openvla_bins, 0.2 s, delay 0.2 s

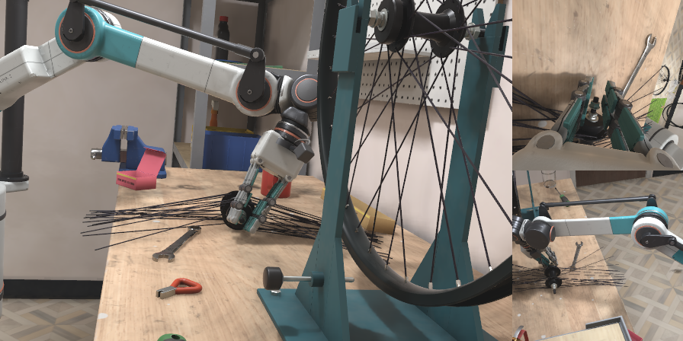R -20 84 976, -48 87 -13, -85 -50 -19, 23. Camera 275, 10 -98 -15

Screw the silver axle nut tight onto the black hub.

125 128 127 134 136 77 49
